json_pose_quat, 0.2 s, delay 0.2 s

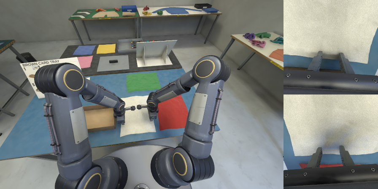R 381 -121 30, 0 0 -100, 100 0 0, 44. L 380 88 26, 0 0 -100, -100 0 0, 42. Base. Camera 48 -10 735, 61 -8 -78, -13 -99 0
{"right": {"position": [0.381, -0.121, 0.030], "rotation": [0.002, -0.706, -0.708, 0.000], "gripper": 0.044}, "left": {"position": [0.380, 0.088, 0.026], "rotation": [0.000, -0.706, 0.708, 0.000], "gripper": 0.042}, "base": [0.000, 0.000, 0.000]}

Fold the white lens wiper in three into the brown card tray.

{"right": {"position": [0.381, -0.120, 0.018], "rotation": [0.001, -0.706, -0.708, -0.001]}, "left": {"position": [0.380, 0.088, 0.018], "rotation": [0.000, -0.707, 0.707, -0.001]}}
